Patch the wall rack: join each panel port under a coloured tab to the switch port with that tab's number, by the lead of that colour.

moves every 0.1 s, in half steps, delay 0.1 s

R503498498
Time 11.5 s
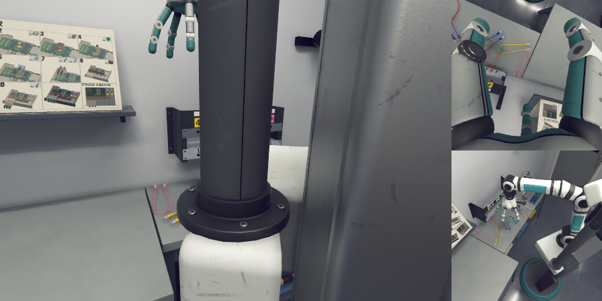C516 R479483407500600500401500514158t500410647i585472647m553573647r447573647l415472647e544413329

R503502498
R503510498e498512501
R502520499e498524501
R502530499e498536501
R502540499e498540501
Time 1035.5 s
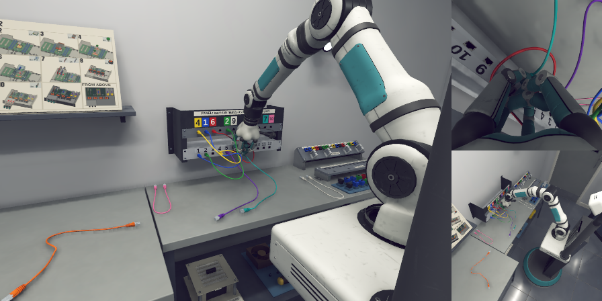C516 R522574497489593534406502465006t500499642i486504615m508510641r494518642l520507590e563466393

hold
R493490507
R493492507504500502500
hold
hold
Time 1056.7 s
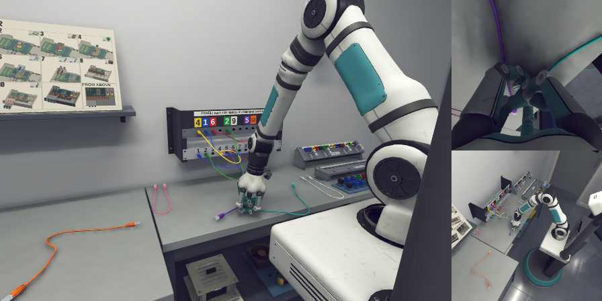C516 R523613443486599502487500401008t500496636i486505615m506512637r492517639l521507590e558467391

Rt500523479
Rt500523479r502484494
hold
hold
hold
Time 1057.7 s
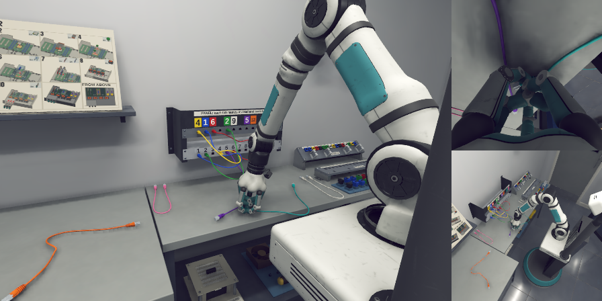C516 R523612443486599502487500401009t500498638i486505615m506513640r491518641l521507590e558466390

R503494493501500497500
R504488495t500518483
R505482497r501487494
R506478498
R506476498
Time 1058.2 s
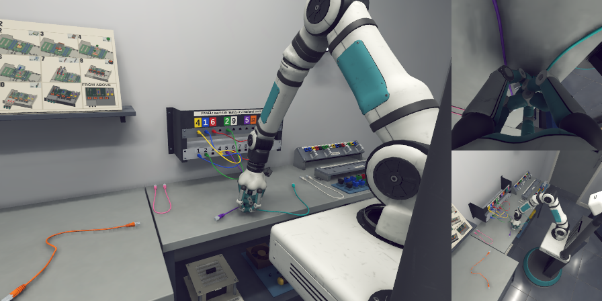C516 R523610442487599502487500401009t500499638i486505615m506514640r492520642l521507590e559465389

R506476498
hold
hold
R503498501
hold
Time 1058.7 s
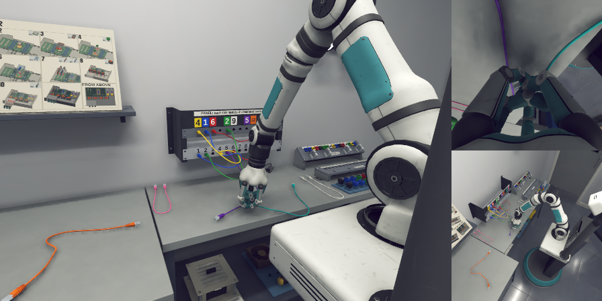C516 R524606442487599502487500401009t500498638i486505615m506514640r492519642l521507590e561463386

R506494501
R522472507504508499500
R539450512511518498500
R551438514512524497500
R550438517511526495500
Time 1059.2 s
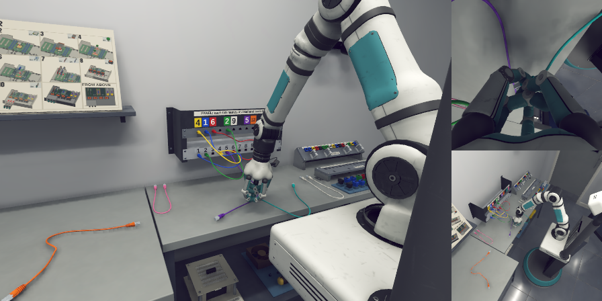C516 R529599444488599508478505403009t500499638i486505615m506514640r492520642l521507590e564460382

R546434525508530497500
R539430529507532500500
R530430533506534501500
R522434536503536505500
R519436538502536506500
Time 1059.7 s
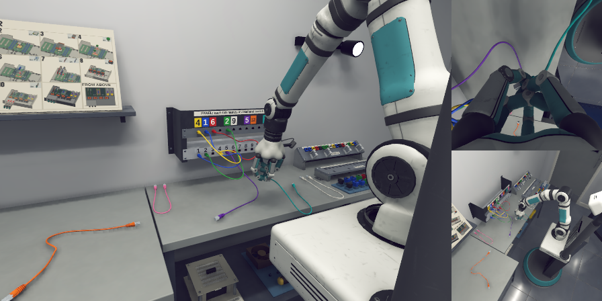C516 R539583451492598517454511412009t500499638i486505615m506514640r492520642l521507590e572453370

R516434538502536506500
R516434538503536508500
R516436538503536508500
R510442539501534509500
R500448543499532513500
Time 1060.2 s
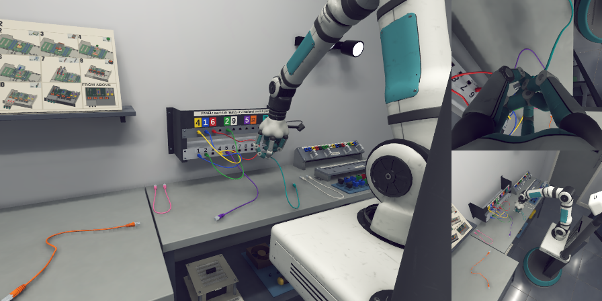C516 R543565463492597522425508435009t500498638i486505615m506514640r492519642l521507590e575452366

R488458547497530517500
R478468546496528519500
R470480545496524522500
R466486542496520522500
R465490541497518521500
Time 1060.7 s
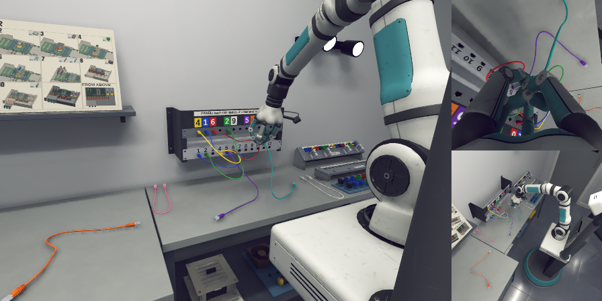C516 R537556475481596521410492456009t500499638i486505615m506514640r492520642l521507590e575453371

R465494538497518521500
R469502533497516521500
R474510530497512521500
R483520521498508518500
R492528513500504514500
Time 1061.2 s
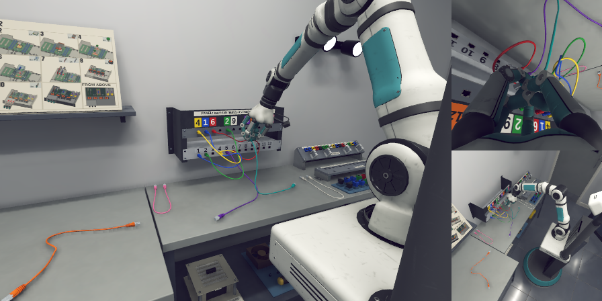C516 R528557484467592521408474470009t500498638i486505615m506514640r492519642l521507590e573457380

R497534507499504513500
R499534506499504513500
R499534506500502510500
R500534507500502510500
R500532507498502511500
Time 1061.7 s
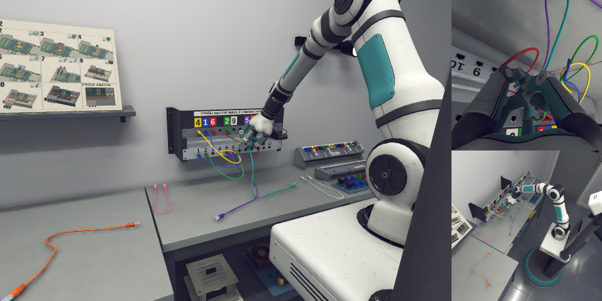C516 R526566487458588522411464473009t500498638i486505615m506514640r492519642l521507590e573460386

R500528507499502513500
R498522508499500513500
R496520512499500513500
R496516515498502516500
R496514515498502516500
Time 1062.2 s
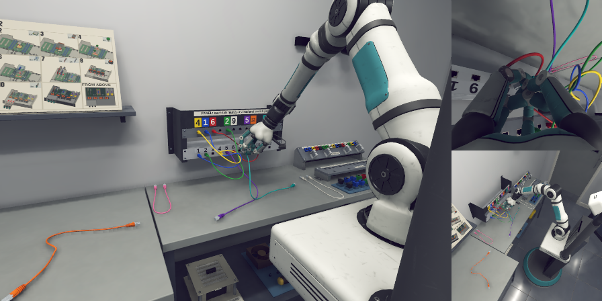C516 R525573489449584521415455474009t500499638i486505615m506514640r492520642l521507590e573464393

R496510512500500510500
R495506511501500504500
R497502509
R497502509
hold
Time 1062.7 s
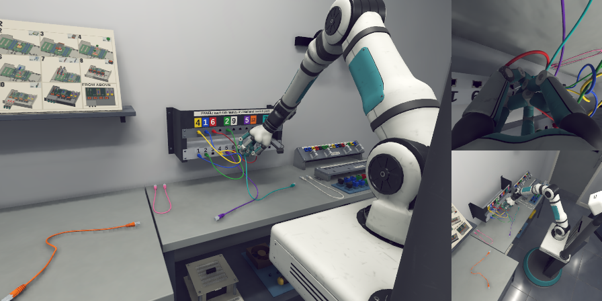C516 R523576494443580520418448475009t500498638i486505615m506514640r492519642l521507590e573468397

hold
hold
hold
hold
hold
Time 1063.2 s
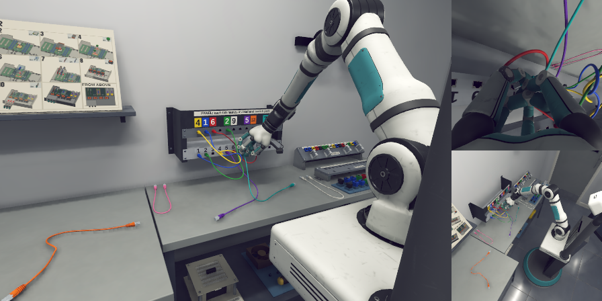C516 R523576494443580520418448475009t500498638i486505615m506514640r492520642l521507590e573468398

hold
hold
hold
hold
hold
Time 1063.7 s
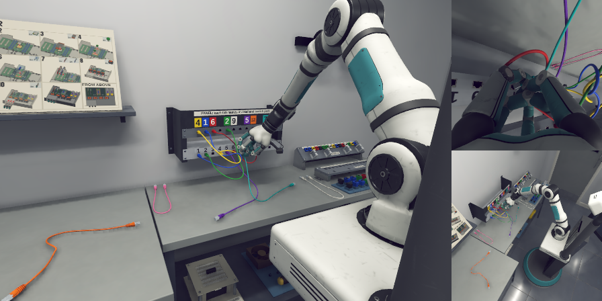C516 R523576494443580520418448475009t500499638i486505615m506514640r492520642l521507590e573468398

hold
hold
hold
hold
hold
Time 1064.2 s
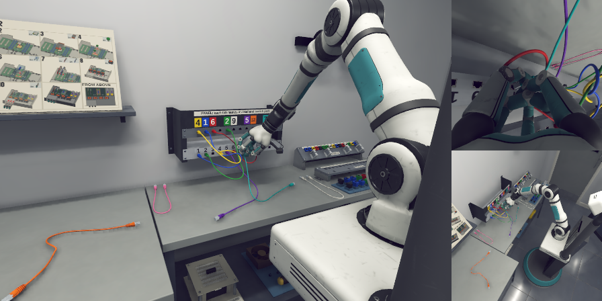C516 R523576494443580520418448475009t500498638i486505615m506514640r492519642l521507590e573468398

hold
hold
hold
hold
hold
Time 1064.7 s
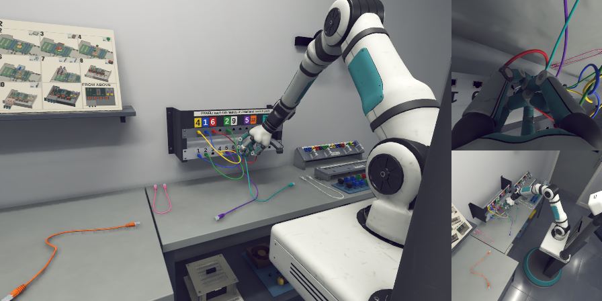C516 R523576494443580520418448475009t500498638i486505615m506514640r492520642l521507590e573468398

hold
hold
hold
hold
hold
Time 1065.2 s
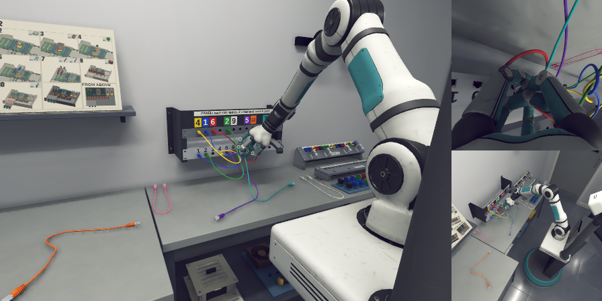C516 R523576494443580520418448475009t500499638i486505615m506514640r492520642l521507590e573468398

hold
hold
hold
hold
hold
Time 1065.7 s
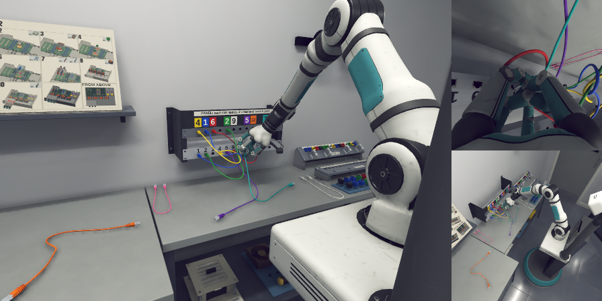C516 R523576494443580520418448475009t500498638i486505615m506514640r492519642l521507590e573468398

hold
hold
hold
hold
hold
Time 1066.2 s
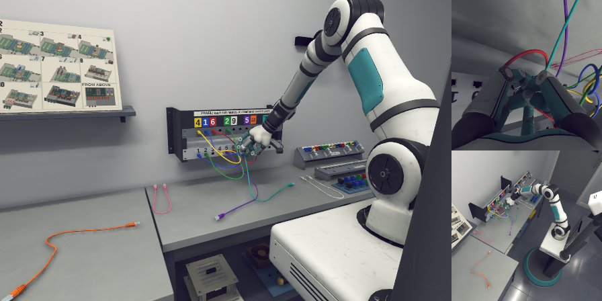C516 R523576494443580520418448475009t500499638i486505615m506514640r492520642l521507590e573468398

hold
hold
R499498503498500501500
R499498506
R497498507
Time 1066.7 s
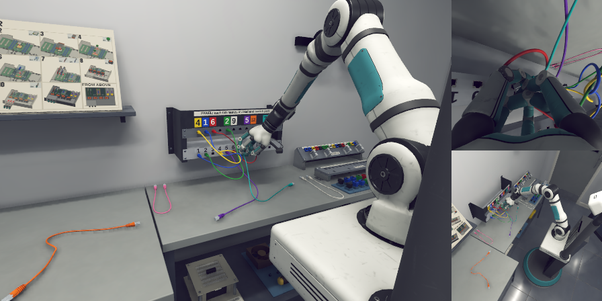C516 R522576495443580520418448475009t500499638i486505615m506514640r492520642l521507590e573469398

R497498507498502501500
R499498506
R501498504
R499498503
R499498503
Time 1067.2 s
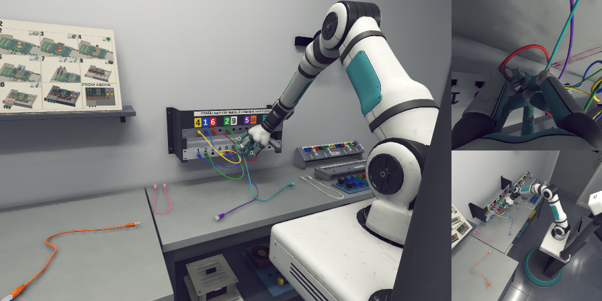C516 R522576496443580520418447477009t500498638i486505615m506514640r492519642l521507590e573470400

R498500501
R498500501
R497502499
hold
R498502497
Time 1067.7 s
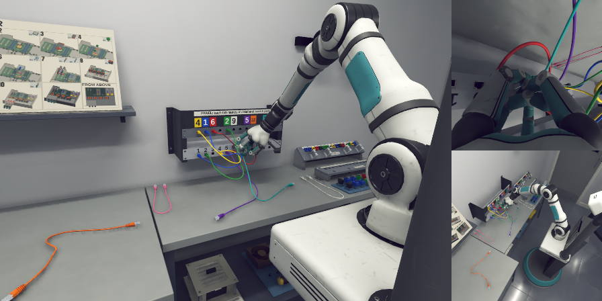C516 R521576497443580520418447477009t500499638i486505615m506514640r492520642l521507590e573471401

R498500497
R498500497
R498500497
R495500496
hold
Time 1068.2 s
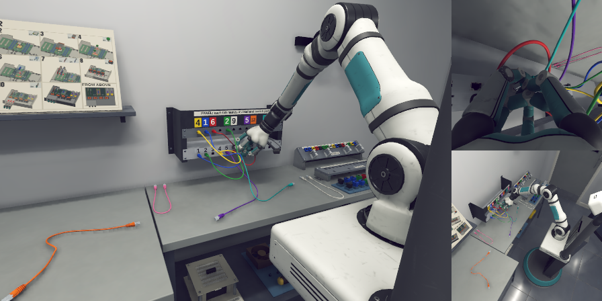C516 R520577497443580520418447477009t500498638i486505615m506514641r492519642l521507590e572471401

R499500498500496500500
R500498500500494500500
R501498502500494500500
R501498502500494500500
R501498502500494500500
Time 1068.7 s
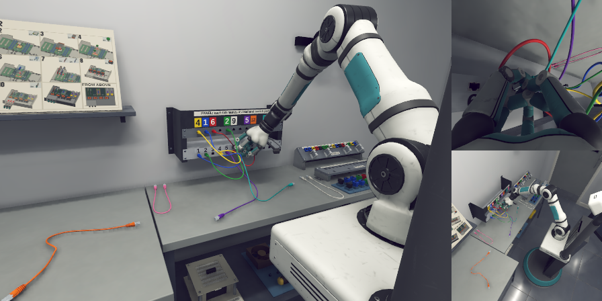C516 R520577497442580518419447474009t500499638i486505615m506514641r491519642l521507590e572471401

R501498502500494500500
R501498504500494500500
R502498503500492500500
R502498503500492500500
R502498503499492498500
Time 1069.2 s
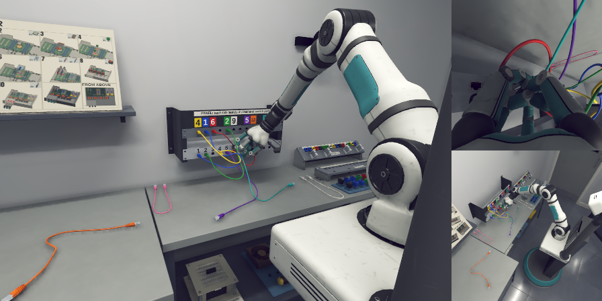C516 R520577497441580514421447469009t500499637i486505615m506514641r491520642l521507590e572473403

R502496503499492498500
R502498503500494500500
R502498503500494500500
R503496505500494500500
R503496505500496500500
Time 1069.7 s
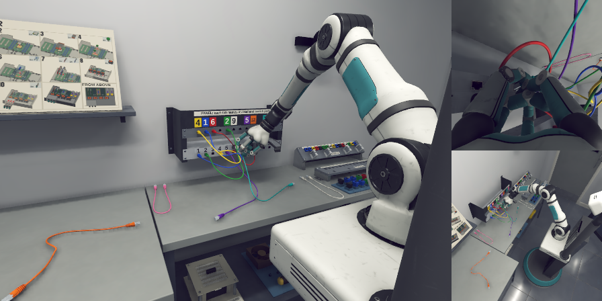C516 R521577497441580510423447464009t500499638i486505615m506514641r491519642l521507590e573475405

hold
hold
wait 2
R502496503503500501500
R503496505504500502500
R504494507504500502500
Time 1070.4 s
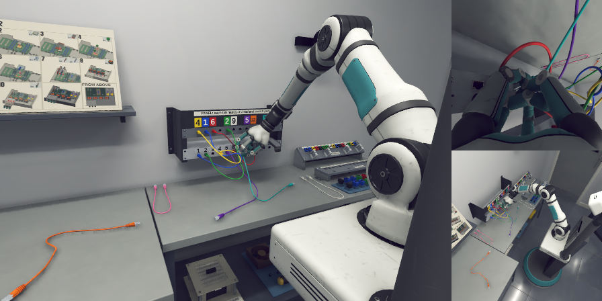C516 R521577498440580508424447462009t500499638i486505615m506514641r491519642l521507590e573475406

R504494507506500501500
R504494507506500501500
R506492508505500504500
R503492508504504502500
R503490508503506501500
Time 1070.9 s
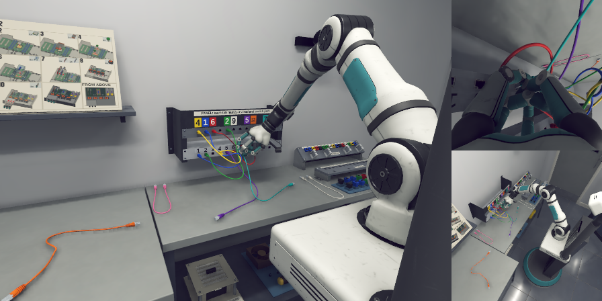C516 R521577498438578510426446460009t500499638i486505615m506514640r491520642l521507589e573475406

R502488506503508501500
R500488507503510501500
R500486507503510501500
R501486509503510501500r501488495
R500486510503510501500
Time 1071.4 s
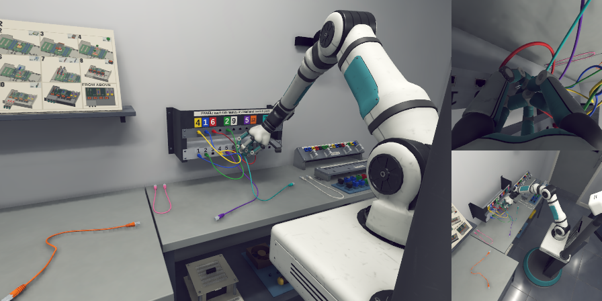C516 R521576498439578514424446464009t500498638i486505615m506513640r491519642l521507589e573474404

R501486512504510502500
Rr502489496
Rt500511490
R502488511503504501500
hold
